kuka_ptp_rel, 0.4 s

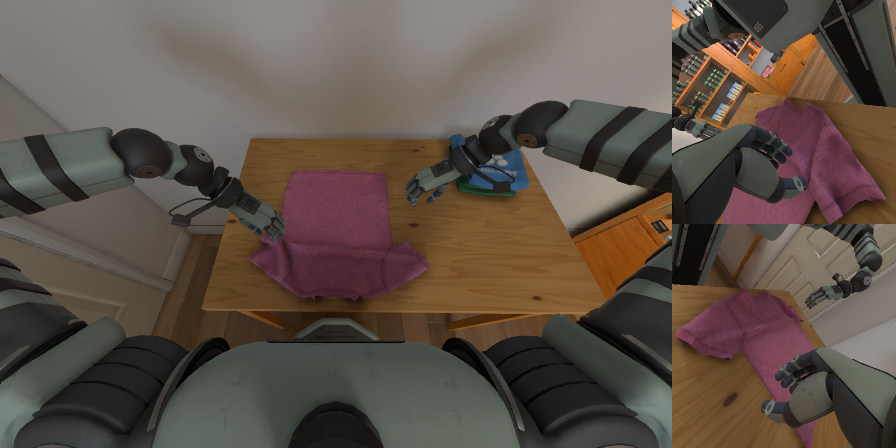R joints 133 48 36 101 32 -49 -122, 452 -216 103, 0 0 -100, -13 99 0, 28, tips 12 19 104, 18 60 106, 4 60 106, -10 60 102. L joints 133 54 46 123 38 -40 -120, 357 162 101, -1 -1 -100, 31 95 -1, 29, tips 12 -18 105, 18 -60 105, 3 -60 105, -11 -61 102. Torso joints 647. Base. Head 0 60. Camera 120 0 563, 50 0 -87, 0 -100 0

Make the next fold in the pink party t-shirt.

R: PTP_REL {A1 -6.42, A2 -3.39, A3 5.08, A4 -8.19, A5 -1.15, A6 1.88, A7 6.30}
R: GRIP(26.1)
L: PTP_REL {A1 -4.11, A2 -6.54, A3 5.34, A4 2.95, A5 -6.06, A6 8.77, A7 14.26}
SET_torso({t1 -0.9})
